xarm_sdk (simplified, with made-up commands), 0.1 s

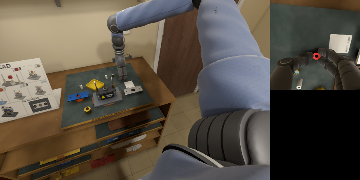R 752 -368 41, -6 4 -100, -96 27 7, 11, tips 0 -16 176, 15 17 177, -15 18 178. Base. Camera 123 -54 587, 58 -41 -70, -57 -82 0
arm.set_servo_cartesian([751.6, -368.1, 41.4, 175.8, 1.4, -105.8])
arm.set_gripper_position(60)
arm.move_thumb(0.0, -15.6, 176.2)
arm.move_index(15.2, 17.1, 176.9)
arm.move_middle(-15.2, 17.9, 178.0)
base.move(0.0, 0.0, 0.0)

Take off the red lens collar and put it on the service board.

arm.set_servo_cartesian([751.6, -368.1, 40.6, 175.8, 1.4, -105.8])
arm.set_gripper_position(0)
arm.move_thumb(0.0, -10.0, 174.6)
arm.move_index(15.2, 13.1, 175.9)
arm.move_middle(-15.2, 12.7, 176.2)
